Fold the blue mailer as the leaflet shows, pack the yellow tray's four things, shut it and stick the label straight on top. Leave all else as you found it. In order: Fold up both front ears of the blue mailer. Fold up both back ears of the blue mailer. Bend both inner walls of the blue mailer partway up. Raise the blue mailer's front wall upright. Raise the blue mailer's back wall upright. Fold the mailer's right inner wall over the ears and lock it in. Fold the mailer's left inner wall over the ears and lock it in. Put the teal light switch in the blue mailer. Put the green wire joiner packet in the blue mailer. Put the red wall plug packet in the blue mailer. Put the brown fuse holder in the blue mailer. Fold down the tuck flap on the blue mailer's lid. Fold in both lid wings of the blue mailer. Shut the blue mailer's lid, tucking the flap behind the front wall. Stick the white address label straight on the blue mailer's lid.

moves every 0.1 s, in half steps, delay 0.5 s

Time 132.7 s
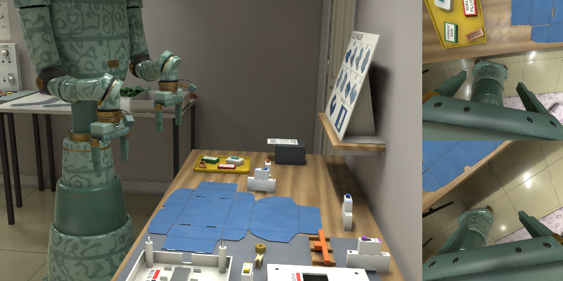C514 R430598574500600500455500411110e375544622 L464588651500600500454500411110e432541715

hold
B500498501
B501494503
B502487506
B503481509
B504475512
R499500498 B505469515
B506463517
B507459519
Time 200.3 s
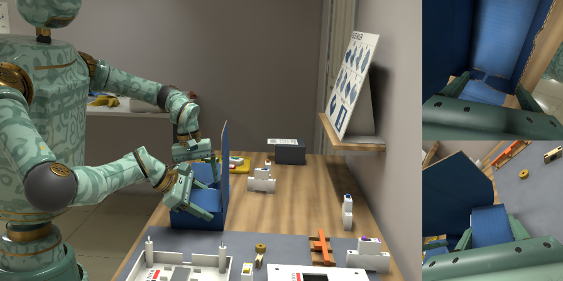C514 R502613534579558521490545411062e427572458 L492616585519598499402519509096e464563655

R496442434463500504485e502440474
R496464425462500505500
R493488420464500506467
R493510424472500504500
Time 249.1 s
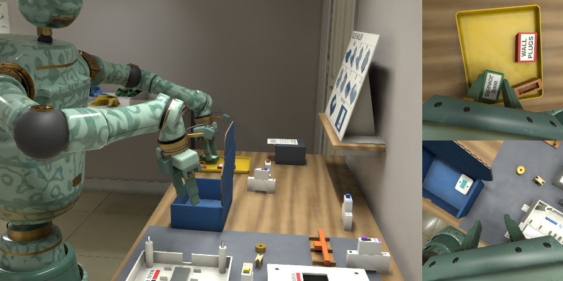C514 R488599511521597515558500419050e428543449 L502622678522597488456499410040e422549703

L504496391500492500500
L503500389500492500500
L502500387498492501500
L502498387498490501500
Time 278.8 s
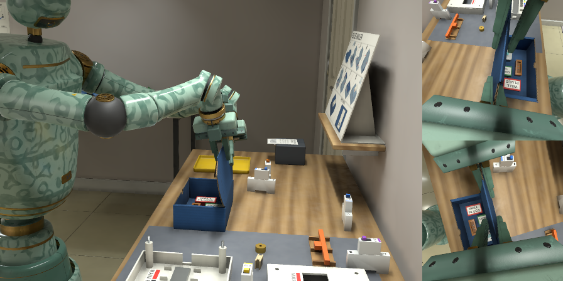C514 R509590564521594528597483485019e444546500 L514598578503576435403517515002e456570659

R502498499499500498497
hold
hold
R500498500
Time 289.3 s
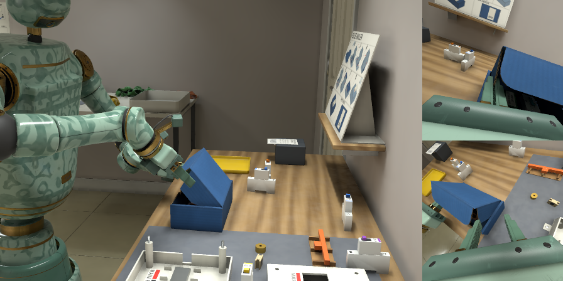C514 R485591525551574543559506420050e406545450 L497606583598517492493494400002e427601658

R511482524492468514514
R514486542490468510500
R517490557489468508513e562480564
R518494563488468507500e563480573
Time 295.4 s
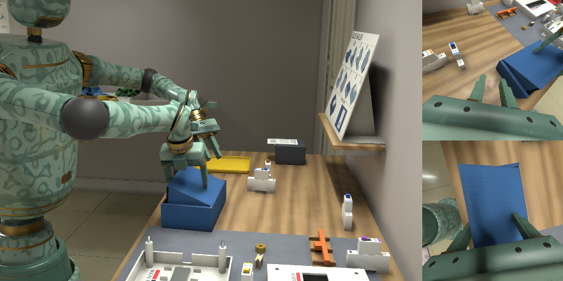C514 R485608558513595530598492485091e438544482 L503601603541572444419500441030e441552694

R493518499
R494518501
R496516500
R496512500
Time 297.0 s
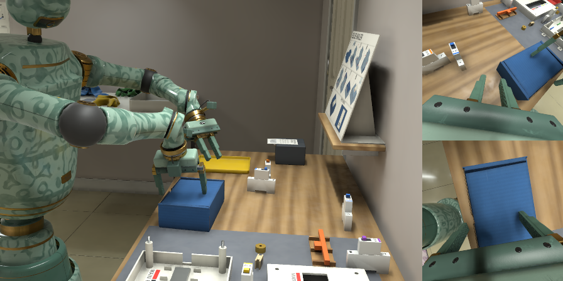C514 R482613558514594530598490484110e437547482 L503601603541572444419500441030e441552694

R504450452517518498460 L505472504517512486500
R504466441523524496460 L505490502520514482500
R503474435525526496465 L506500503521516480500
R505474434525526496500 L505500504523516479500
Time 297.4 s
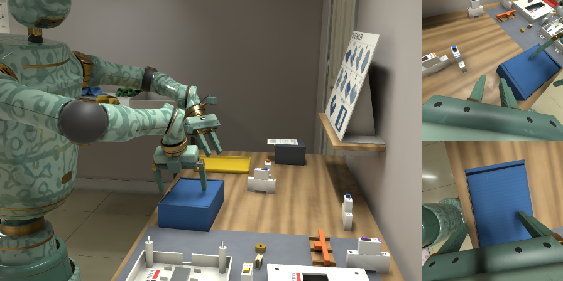C514 R482609558513595530598492484105e437544481 L503596603541572444419500441030e441550694

R505474434523526496500 L503500505523516479500
R504474436523526496500 L505502504523516480500
R504478445520522496500 L505502504523516480500
R504484457514516497500 L506502506523516479500
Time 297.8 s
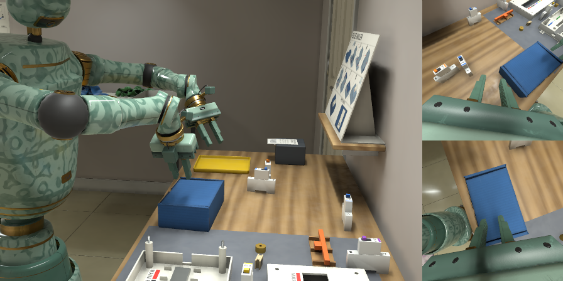C514 R482598549519590539595493470025e429540469 L504589604543574448415514449030e442547694

R502490478508510498500 L506500506521516480500
L506502506522516481500
R500500500 L507502505523516480500
L506500503523516479500
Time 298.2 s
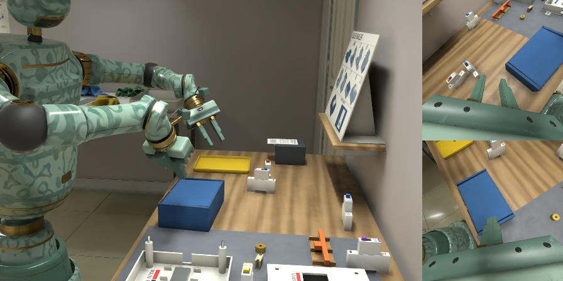C514 R483592534531581550587498450000e415543456 L506590605549575456414536464030e444547692

L505500504521516480500
L505500504522516481500
L505500504518514483500
L504500503514510488500
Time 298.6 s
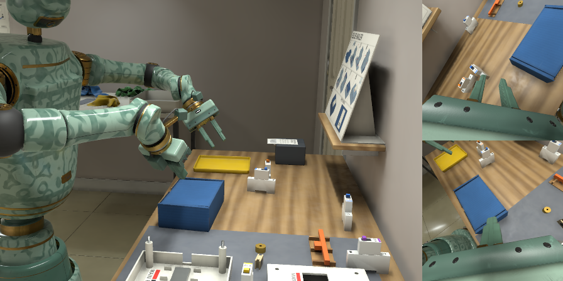C514 R484590528537576553582500443000e409543452 L507590606555574462417553483030e444547692

L501500502508506493500
L500500500503502496500
hold
hold
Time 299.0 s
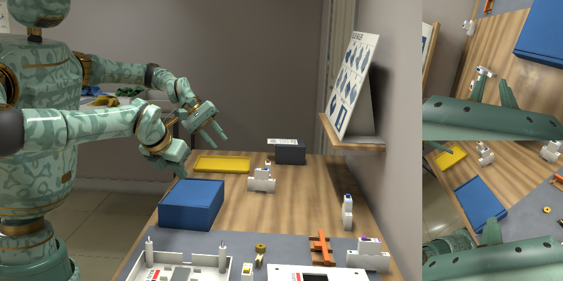C514 R484590528537576553582500443000e409543452 L509590607562571467426567503030e445547691

L498498501
B500506496
B499515489
B499526482
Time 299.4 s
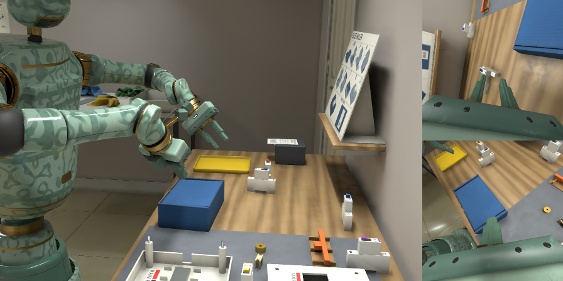C514 R484590528537576553582500443000e409543452 L509590607565569468430571512030e445548691

B499535476
B499543470
B499549466
B499554463
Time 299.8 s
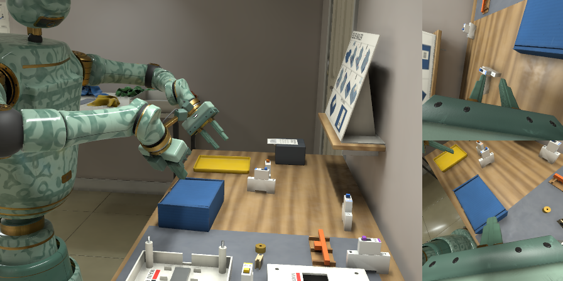C514 R484590528537576553582500443000e409543453 L510590607565569468431571512030e445548692

B499555461
B499555461
B499552463
B499548467
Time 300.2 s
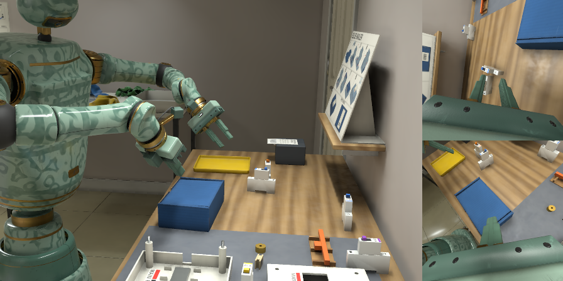C514 R481590535541576550577500436000e401543464 L514590612562569463432571518030e455548700

B499542472
B499534477
B500523483
B500513491
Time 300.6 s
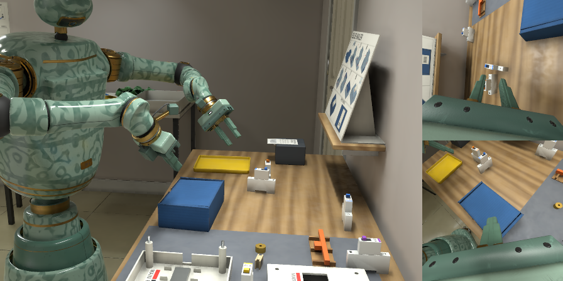C514 R479590545547576544569500428000e391543483 L520590617557569455434571526030e472548711

hold
hold
hold
hold
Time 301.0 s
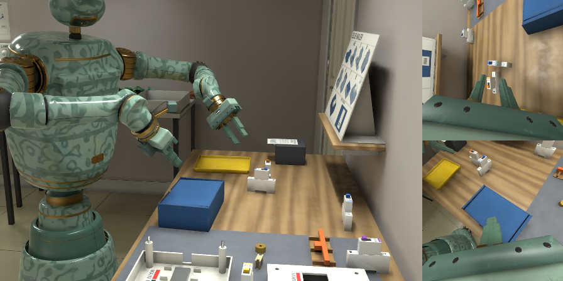C514 R479590553550577540563500422000e385543499 L526590621553569451436571531030e486548719

hold
R505502493498490501500 L509500525499496498500
R512506484495482503500 L518500549498494496500
R518508479493474504500 L528500572498492496500
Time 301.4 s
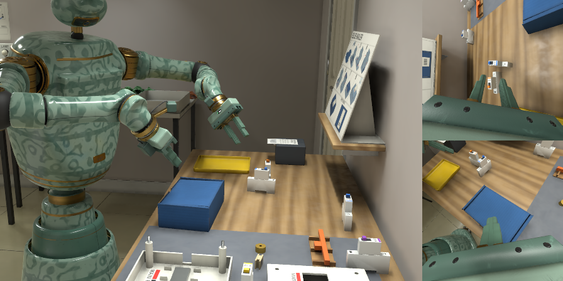C514 R479590553551576540562500422000e385543502 L526590621553569450437571532030e489548720

R521510472491468505500 L535500586499488494500
R522512470491464505500 L535502590499486494500
R522512470491464505500 L535502590499488494500
R522512470489466506500 L538500591499488494500
R524512469489466506500 L536500592497486495500
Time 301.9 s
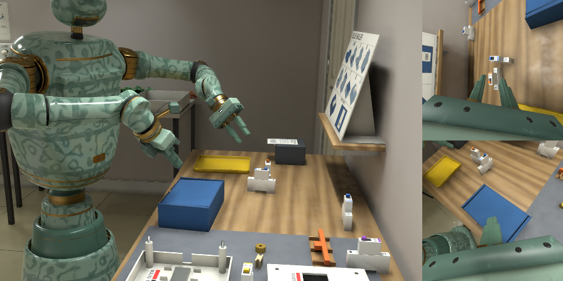C514 R480591551547578542567499426000e387544502 L528590626555568451437572530030e487547724

R524512469489466506500 L536500592497488495500
R521512468489468506500 L536502592499488494500
R519510472491472505500 L536502592499486494500
R515508478494478501500 L534502591499488494500
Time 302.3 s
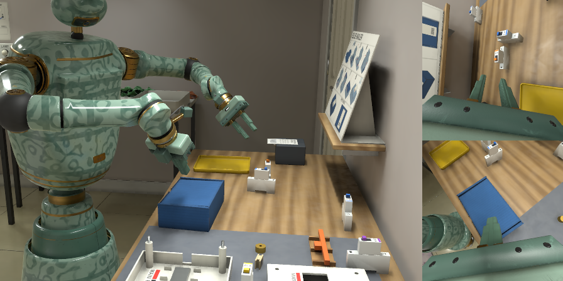C514 R485593544532582547584498446000e396545506 L536591645562565456438575523030e478545737

R508504489496490500500 L534500591499488494500
L534500588499488494500
R499500498498500501500 L530498575499490494500
R499500498 L521500559498492496500
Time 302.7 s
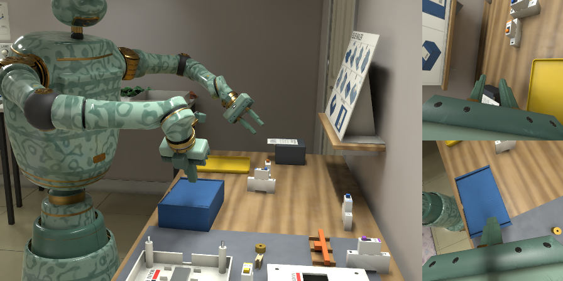C514 R490596537515587547596500470000e409545513 L544591666569562461439578516030e469542747

L511500533499494498500
hold
hold
hold
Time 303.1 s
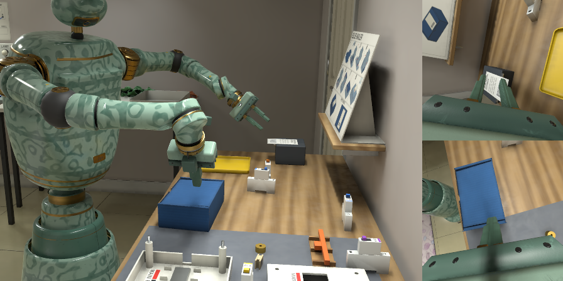C514 R492597535509588546598500480000e415545517 L552592686575558467442581509030e462539752

hold
hold
R498498501 L499498498
hold
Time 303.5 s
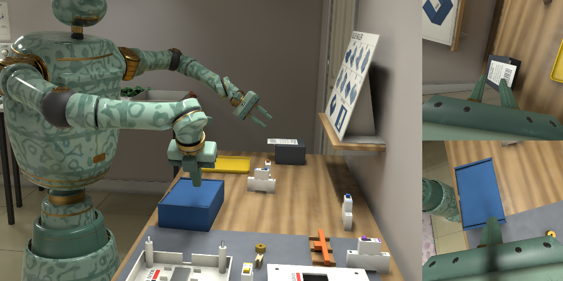C514 R492597534509588546598500481000e415545518 L555592694577556470443582506030e459538753

hold
hold
L491510500500500491500
L485520501498500483500
R498500501 L480528502497500479500
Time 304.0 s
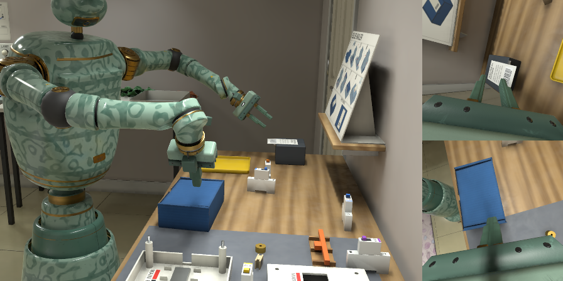C514 R492597534509588546598500480000e415545517 L555592694577556470443582507030e460538753

L478532501498500476500
L479536500496500472500
L486538499495500471500
L492540498496500468500
L499542498496500468500
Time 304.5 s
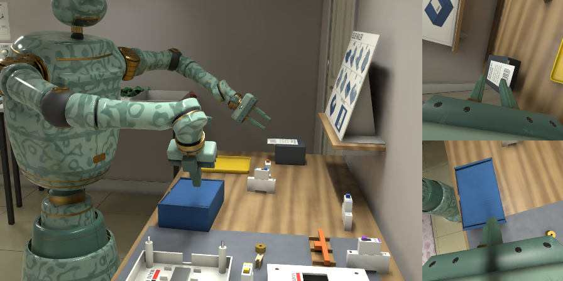C514 R492597534509588546598500480000e415545517 L554594694581551470448585506030e459538753

L511534496495502473500e536538469
L527520495496502484500
L536508494498500492500
L532504496
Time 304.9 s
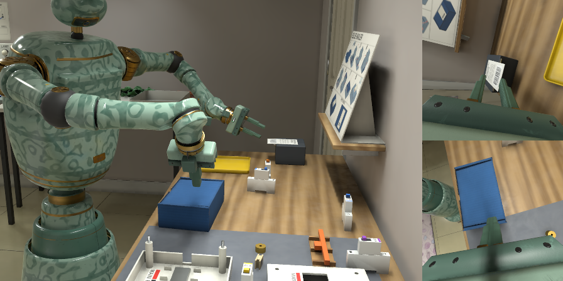C514 R492597535509588546598500480000e415545517 L550602694589533469466594504030e460541752

L522498499
L510498501
hold
L500498500500498500470
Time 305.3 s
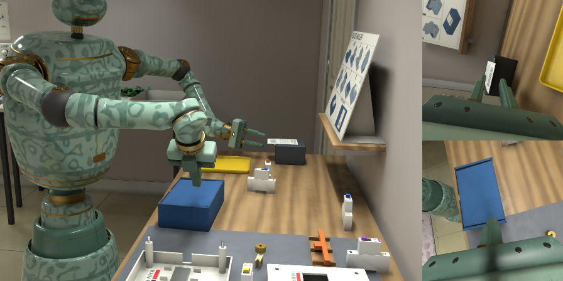C514 R492597535509588546598500480000e415545518 L553609693593514467485599501030e467548747

hold
hold
hold
hold
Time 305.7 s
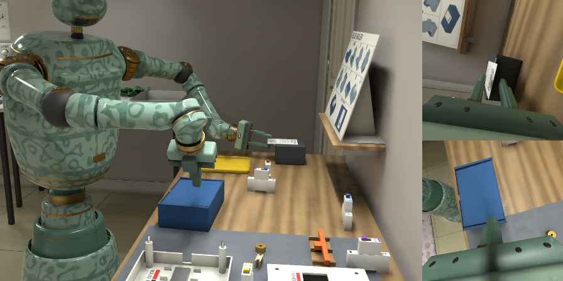C514 R492597535509588546598500480000e415545518 L558610692594513468486599501030e469550744

hold
hold
hold
R499498498 L491484500
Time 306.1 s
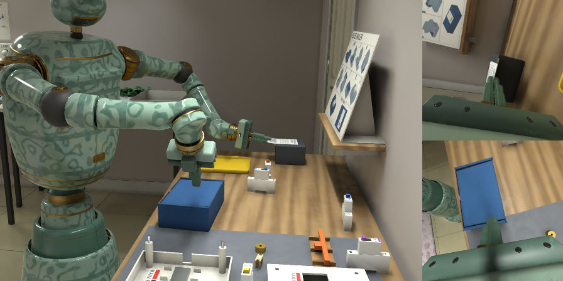C514 R492597534509588546598500480000e415545518 L558608692594512469488599501000e470550744

L484458500
L470430496
R497498499 L465424485500502500500
L459448458
L455476429500502500500
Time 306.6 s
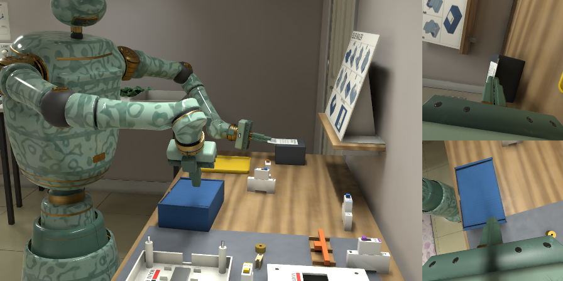C514 R492597535509588546598500480000e415545518 L558608692594512468488599501000e470550744

L450492413
L448498408500502500500
L449500407e540528465
L449500407499502498500e545530457
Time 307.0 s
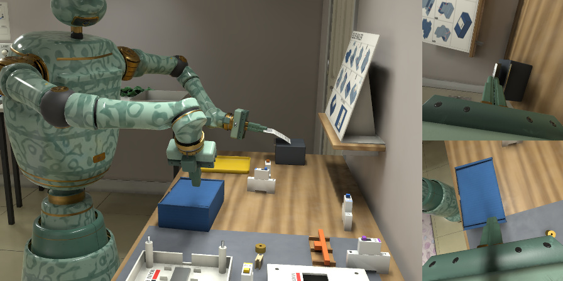C514 R492597534509588546598500480000e415545517 L553596691594513468486599501000e463543750

L449500407499502498500
L448500408500502500500
L448500410500502500500
L450500409
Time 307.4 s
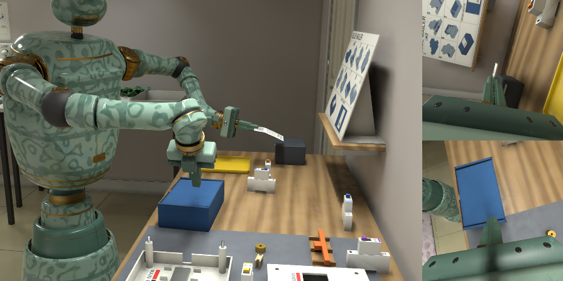C514 R492597534509588546598500480000e415545517 L542593673593514467486599502000e467546747

L449500407499502498500e533552423
L448500408e529552416
L448498410500502500500e518554413
L448500410e508556411
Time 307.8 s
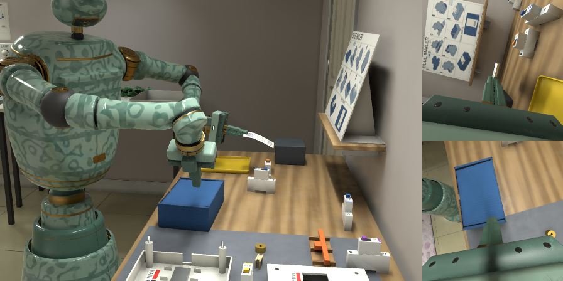C514 R492597534509588546598500480000e415545517 L531594653593514466486599502000e476554736

L448500408498502501500e501556406
L448500408e496554404
L448498410500502500500e489548404
L448498408e481542403
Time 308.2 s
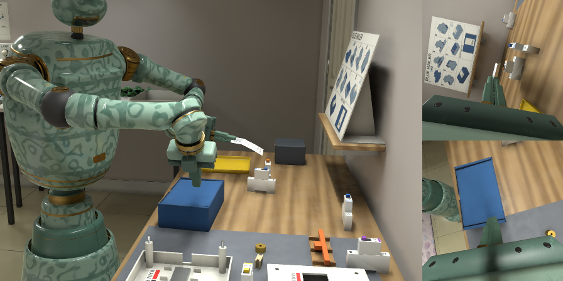C514 R492597534509588546598500480000e415545517 L520594632593513465487599502000e484566719

L448500410499502498500e474534402
L448500408499504498500e469528405
L448500408e466522405
L448500410e463514406
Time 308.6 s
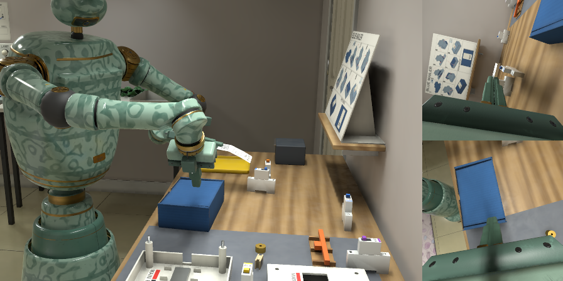C514 R492598534509588546598500480000e415545517 L508594612592514464486599502000e484579698

L448500410e459508408
L447500411500504500500e457500412
L447502411e454494416
L452506417e453490423
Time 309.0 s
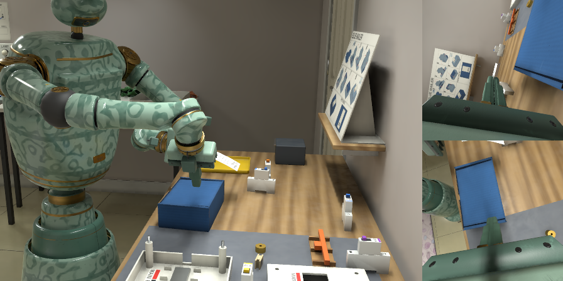C514 R492597534509588546598500480000e415545517 L497594591592513463487599502000e478587677

L464524442e463496449
L478542473e474502478
L489546492
L493538499
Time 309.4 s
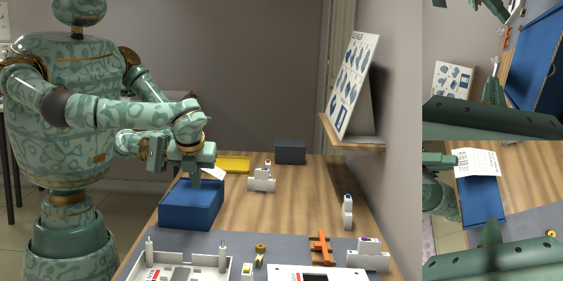C514 R492597534509588546598500480000e415545517 L486594571592513462487599502000e469589656

L496522502501502502500
hold
L501500502
hold
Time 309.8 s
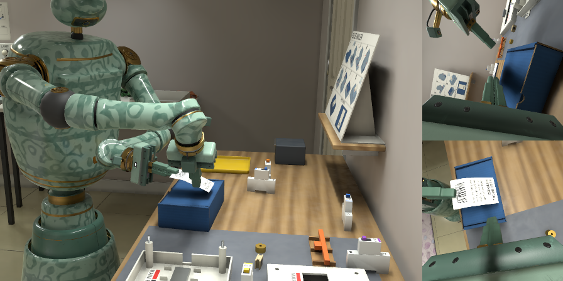C514 R492597534509588546598500480000e415545517 L478600558591513461487599502000e460588644

hold
hold
R506504524
R514512547 L502500499
